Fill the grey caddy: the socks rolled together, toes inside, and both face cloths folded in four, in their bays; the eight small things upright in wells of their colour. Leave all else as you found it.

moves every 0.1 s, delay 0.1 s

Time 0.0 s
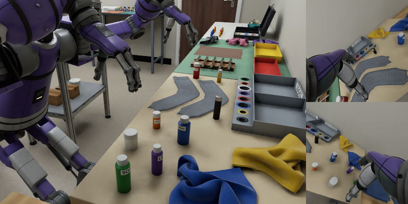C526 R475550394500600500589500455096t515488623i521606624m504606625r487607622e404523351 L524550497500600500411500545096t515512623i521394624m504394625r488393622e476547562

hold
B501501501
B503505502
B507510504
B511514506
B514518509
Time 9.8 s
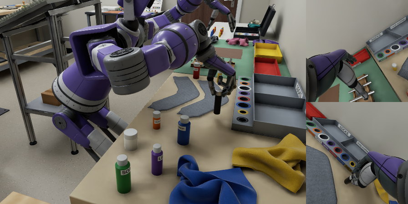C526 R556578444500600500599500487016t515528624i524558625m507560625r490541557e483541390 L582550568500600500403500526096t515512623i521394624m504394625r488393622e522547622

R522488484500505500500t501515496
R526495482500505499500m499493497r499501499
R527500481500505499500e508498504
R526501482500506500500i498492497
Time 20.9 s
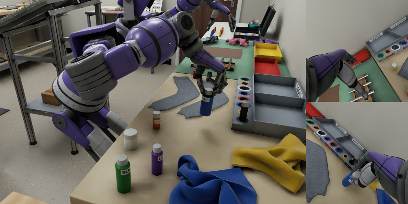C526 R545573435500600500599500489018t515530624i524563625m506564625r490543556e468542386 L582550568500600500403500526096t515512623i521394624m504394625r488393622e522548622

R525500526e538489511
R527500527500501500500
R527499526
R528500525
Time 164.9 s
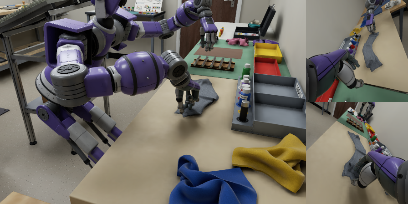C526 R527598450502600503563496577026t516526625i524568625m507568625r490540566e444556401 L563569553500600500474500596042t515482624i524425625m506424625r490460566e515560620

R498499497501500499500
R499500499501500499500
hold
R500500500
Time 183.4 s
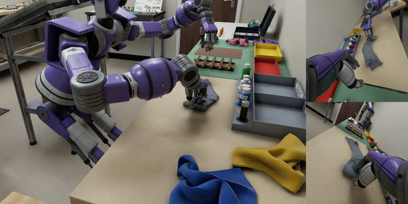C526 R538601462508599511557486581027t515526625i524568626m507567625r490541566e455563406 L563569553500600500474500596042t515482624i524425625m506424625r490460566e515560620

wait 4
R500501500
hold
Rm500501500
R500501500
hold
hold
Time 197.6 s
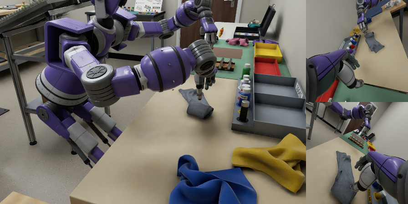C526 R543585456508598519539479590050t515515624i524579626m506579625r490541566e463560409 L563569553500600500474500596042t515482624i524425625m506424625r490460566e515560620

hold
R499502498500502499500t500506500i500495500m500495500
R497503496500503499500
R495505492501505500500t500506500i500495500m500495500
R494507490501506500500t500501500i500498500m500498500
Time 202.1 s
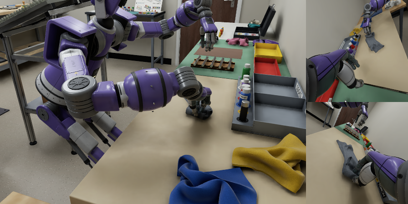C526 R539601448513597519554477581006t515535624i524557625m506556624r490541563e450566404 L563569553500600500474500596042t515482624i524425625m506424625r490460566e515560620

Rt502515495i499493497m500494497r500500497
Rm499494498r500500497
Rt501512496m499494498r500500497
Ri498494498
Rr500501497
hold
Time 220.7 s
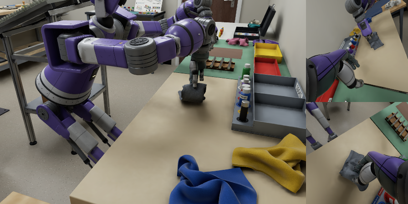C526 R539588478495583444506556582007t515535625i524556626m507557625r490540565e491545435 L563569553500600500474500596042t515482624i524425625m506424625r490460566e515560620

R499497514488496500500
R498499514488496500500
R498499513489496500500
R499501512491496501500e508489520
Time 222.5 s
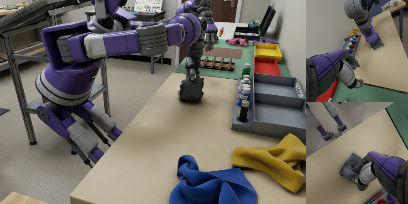C526 R538588488502564423498577564007t515535625i524556626m507557625r490540565e498537451 L563569553500600500474500596042t515482624i524425625m506424625r490460566e515560620

R499501509496498499500
R499501510496498499500
R499501511496498500500
R499502511496498500500
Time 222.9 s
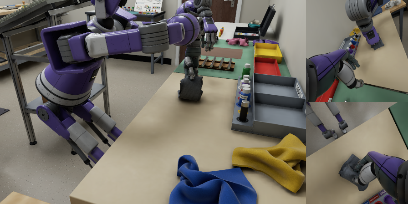C526 R538588492505559420497580559007t515535625i524556626m507557625r490540565e499537455 L563569553500600500474500596042t515482624i524425625m506424625r490460566e515560620

R499502511496497500500
R499502510497497500500
R499503510498498500500
R498504509499498500500
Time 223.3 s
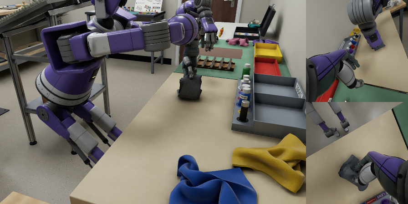C526 R538588496508555417495583555007t515535625i524556626m507557625r490540565e501537461 L563569553500600500474500596042t515482624i524425625m506424625r490460566e515560620

R499504509500498500500
R499504509501498500500
R499504510501498500500
R499505509502498500500
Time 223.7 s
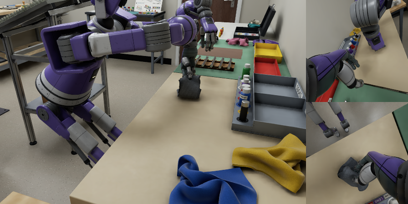C526 R537591501510555417493583555007t515535625i524556626m507557625r490540565e502538465 L563569553500600500474500596042t515482624i524425625m506424625r490460566e515560620

R499505507505498500500
R499504505507499501500t500502500
R500503501508500501500
R501502499507500501500
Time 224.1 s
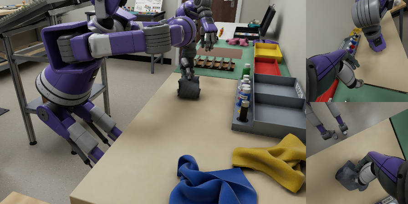C526 R537593503511563423491578562007t515534625i524556626m507557625r490540565e501540462 L563569553500600500474500596042t515482624i524425625m506424625r490460566e515560620

R500501499505500501500t500503499
R500501500e499498497
R500501500501500500500
R500500500
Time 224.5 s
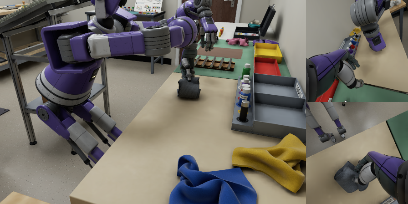C526 R537593503511566426491575566007t515535625i524556626m507557625r490540565e501541460 L563569553500600500474500596042t515482624i524425625m506424625r490460566e515560620

hold
hold
R500500501503500501500m499500500
R500499501508500501500t500499500i500503500m500503500
R500499500512500502500t500494500i500509500m500508500r500500501
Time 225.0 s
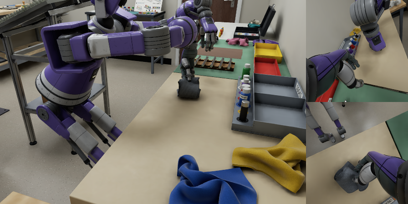C526 R537593504510568427490573567007t515535625i524556626m506557625r490540565e501541460 L563569553500600500474500596042t515482624i524425625m506424625r490460566e515560620

R500500500514500502500t500492500i500510500m500509500
R500500501515500502500t500493500i500508500
R499500501515500503500
R500500500516500503500
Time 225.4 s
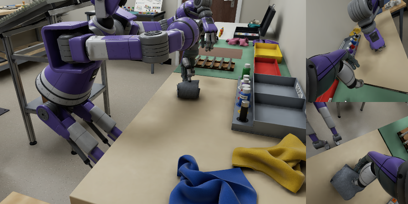C526 R537594505508582443489558581024t515528625i524566626m506567625r490540566e499544452 L563569553500600500474500596042t515482624i524425625m506424625r490460566e515560620

R500500500516500502500
R500501500515500502500
R500501501515500502500
R500502500516500503500e492514484
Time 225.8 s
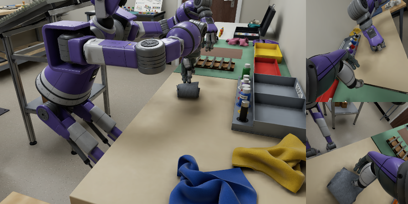C526 R537594506505593464487537592026t515526625i524567626m506567625r490540566e496551444 L563569553500600500474500596042t515482624i524425625m506424625r490460566e515560620

R500502500516500503500
R500502500515500502500
R500502500515500502500
R500502500512500502500
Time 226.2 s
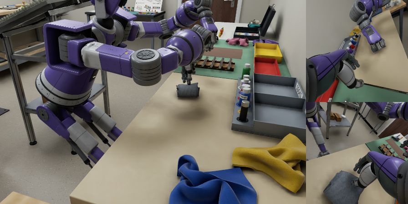C526 R536595507502599487486513598026t515526625i524567626m506567625r490540566e493557438 L563569553500600500474500596042t515482624i524425625m506424625r490460566e515560620

R500501500508500501500
R500501500
hold
hold
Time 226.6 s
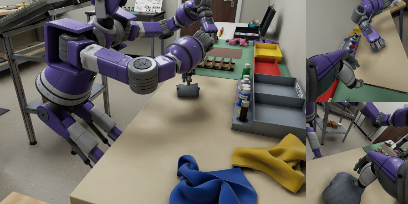C526 R536596507500600500486500599026t515526625i524567626m506567625r490540566e490562435 L563569553500600500474500596042t515482624i524425625m506424625r490460566e515560620

R500498500t500496500i500504500m500504500
R500495500t500490500i500510500m500510500
R500491500t500486500i500514500m500515500
R500488500t500483500i500516500m500517500
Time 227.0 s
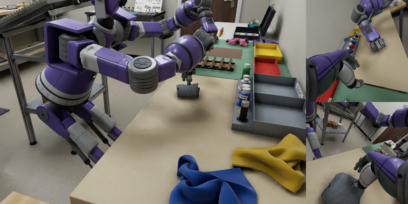C526 R536594507500600500486500599040t515520625i524575626m506574626r490540566e491562435 L563569553500600500474500596042t515482624i524425625m506424625r490460566e515560620

R501486500t500487500i500512500m500512500
R501484499
R501483497501501501500
R501484494
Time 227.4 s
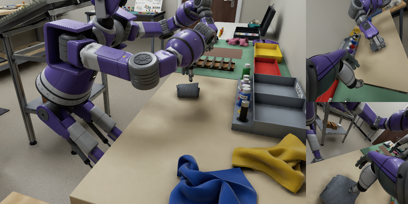C526 R537586507500600500486500599069t515505625i524589626m506589626r490540566e491558436 L563569553500600500474500596042t515482624i524425625m506424625r490460566e515560620

R501487490502501500500e497492494
R502488488503501500500
R502490486503501501500
R502492485503501501500
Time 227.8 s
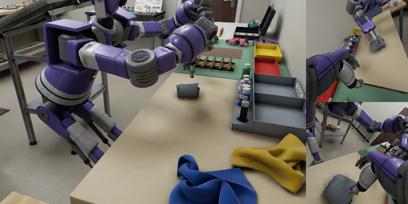C526 R537581502499600504488496599070t515504625i524589626m506589626r490540566e490556433 L563569553500600500474500596042t515482624i524425625m506424625r490460566e515560620

R502493487503501500500
R502494490503501500500
R501496493
R500498496501501500500
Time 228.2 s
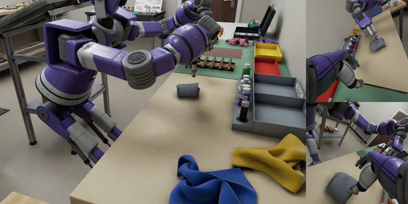C526 R538578497499600508489492599070t515504625i524589626m506589626r490540566e488556431 L563569553500600500474500596042t515482624i524425625m506424625r490460566e515560620

hold
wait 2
Ri500501500
Rt500496500i499505500m500503500r500499505
Rt500490500i498510500m499509500r499502526
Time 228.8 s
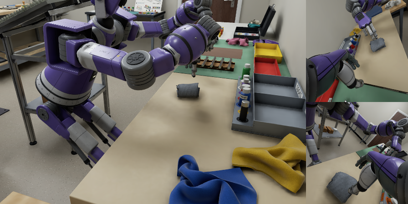C526 R538578497499600509490491599072t515503625i524591626m506590626r490539567e488556430 L563569553500600500474500596042t515482624i524425625m506424625r490460566e515560620

Rt500486499i498511499m498514500r498529551
Rt500488498i498511498m498513499r497557548
Rr499557525
Rm499504500r500538503
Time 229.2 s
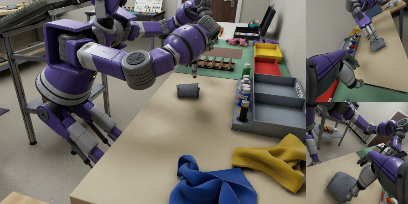C526 R538578497499600509490491599096t515489623i521604625m504604625r488580623e488556430 L563569553500600500474500596042t515482624i524425625m506424625r490460566e515560620

Rr500517498
hold
R500501500
R498505499499501500500r500501500
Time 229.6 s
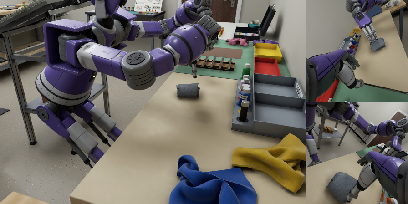C526 R538578497499600509490491599096t515487623i521606624m504607625r488606622e488556430 L563569553500600500474500596042t515482624i524425625m506424625r490460566e515560620

R495510499497502500500
R493515499496503500500
R492519500495503500500
R492523500496503500500
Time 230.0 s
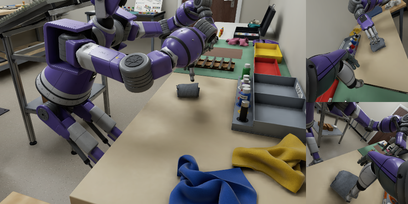C526 R536583496499600504493496600096t515487623i521606624m504607625r488607622e486557428 L563569553500600500474500596042t515482624i524425625m506424625r490460566e515560620

R494526499497503500500e493508493
R497527499e495510496
R499526500e496511498
R500522500
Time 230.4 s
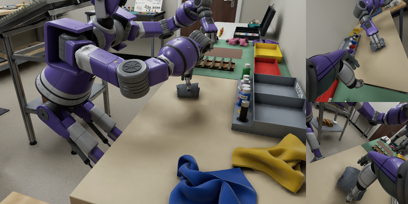C526 R534595496499600500496500600096t515487623i521606624m504607625r488607622e484561426 L563569553500600500474500596042t515482624i524425625m506424625r490460566e515560620

R500516500
R500510500
R500506500
hold
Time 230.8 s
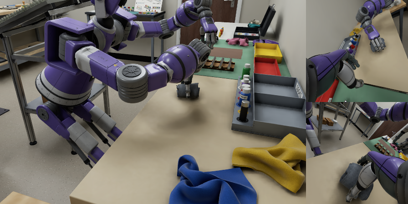C526 R534601496499600500496500600096t515487623i521606624m504607625r488607622e483565426 L563569553500600500474500596042t515482624i524425625m506424625r490460566e515560620

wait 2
R500501500t500506502i500490502m500494500r500494500
R499502500500500499500t500511502i500485502m500488500r500489500
Rt500511501i500486501m500489500r500489500
R500501500t500511500i500490500m500489500r500489500
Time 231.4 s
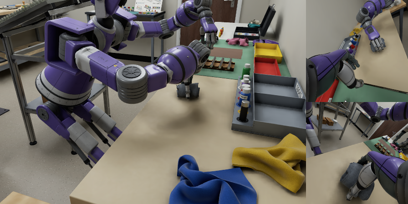C526 R533602496500600500496500600085t515496625i521593626m504598625r488598622e482566426 L563569553500600500474500596042t515482624i524425625m506424625r490460566e515560620

Rt500509500i500491500m500488500r500489500
Rt500511500i500491500m500488500r500489500
Rt500510500i500498500m500495500r500495500
Rt500503500i500497500m500495500r500495500
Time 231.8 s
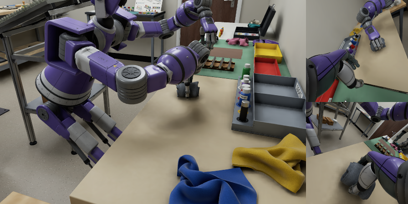C526 R533602496500600500496500600060t515508625i521582626m504584626r488585622e482566426 L563569553500600500474500596042t515482624i524425625m506424625r490460566e515560620

Rt500502500
Rt500502500i500499500m500499500r500494500
Rt501510499i500496499m500498499r500495500
Rt501517498i500491499m500495499r500495500
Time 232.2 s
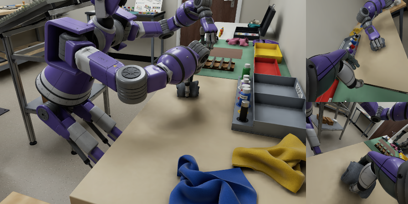C526 R533602496500600500496500600055t515511625i521581626m504581626r488581622e482566426 L563569553500600500474500596042t515482624i524425625m506424625r490460566e515560620

Rt501516498i500490499m500493499r500496500
Rt500509499m500494500r500494500
Rt500503500i500496500m500495500r500492500
Rt499500500m500496500r500493500
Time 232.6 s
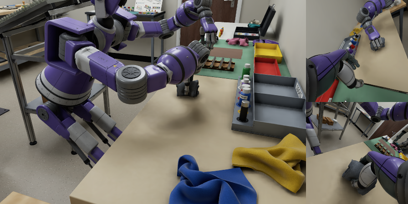C526 R533602496500600500496500600032t516526623i521571625m504574625r488573622e482566426 L563569553500600500474500596042t515482624i524425625m506424625r490460566e515560620

Rt499499500m500496500r500494500
hold
Rt500499500
Rr500498499
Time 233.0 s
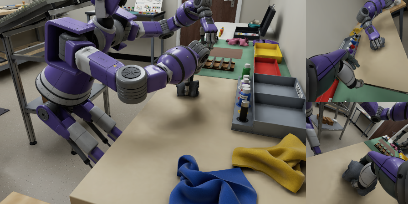C526 R533602496500600500496500600032t515524624i521570625m504570625r488567622e482566426 L563569553500600500474500596042t515482624i524425625m506424625r490460566e515560620

hold
Rt500500501
Rr500499500
hold
Rr500498500
Rm500499500
R500497501
R500493501
R500489500
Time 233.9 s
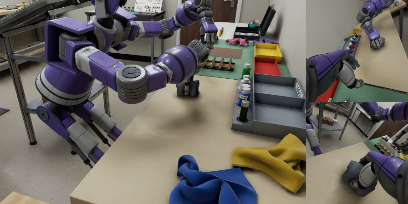C526 R533601496500600500496500600033t516522625i521570625m504570625r487565622e482566426 L563569553500600500474500596042t515482624i524425625m506424625r490460566e515560620

R500485500i500499500
R500481500499501500500
R501478500r500499500
R503477500500502500500m500499500
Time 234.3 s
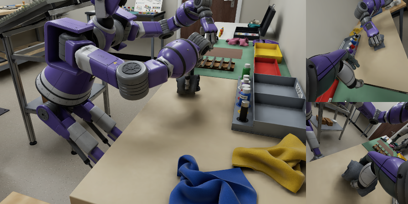C526 R534593496501600499497501600032t516522625i521569625m504569625r487565622e484561426 L563569553500600500474500596042t515482624i524425625m506424625r490460566e515560620

R504478500500504501500
R506477500500506500500t499502499
R507479500500507500500r500499500e502484500
R508479499500508500500
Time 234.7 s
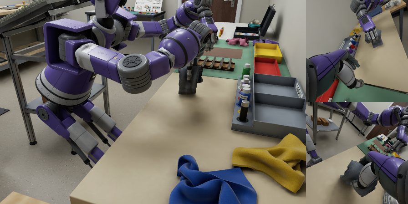C526 R536584496500600499504500600031t515523624i521569625m504569625r487564622e485557427 L563569553500600500474500596042t515482624i524425625m506424625r490460566e515560620

R509479499500509500500t500501500
R509479500500509500500
R509480500500509500500
R508482500500508499500
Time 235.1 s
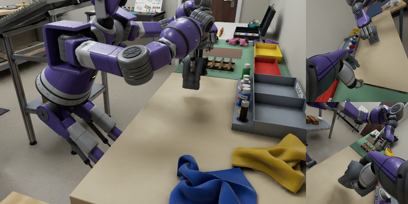C526 R539575496500600499517501599031t515523624i521569625m504569625r487564622e486551427 L563569553500600500474500596042t515482624i524425625m506424625r490460566e515560620

R506486499500506499500
R504491499500504500500
R503494500
R502497500500501500500
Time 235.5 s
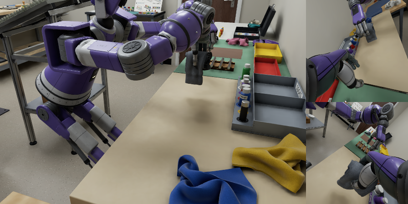C526 R542569496500600499525501597031t515523624i521569625m504569625r487564622e486547428 L563569553500600500474500596042t515482624i524425625m506424625r490460566e515560620

hold
hold
hold
hold
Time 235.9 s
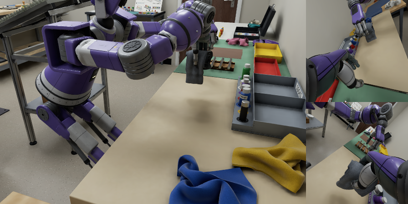C526 R542569496500600499526501597031t515523624i521569625m504569625r487564622e486547428 L563569553500600500474500596042t515482624i524425625m506424625r490460566e515560620

hold
hold
hold
hold
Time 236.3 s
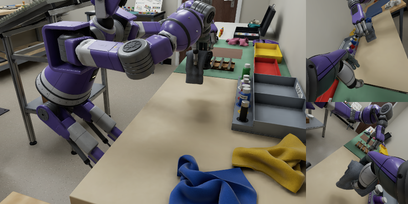C526 R542569496500600499526501597031t515523624i521569625m504569625r487564622e486547428 L563569553500600500474500596042t515482624i524425625m506424625r490460566e515560620

hold
hold
hold
hold
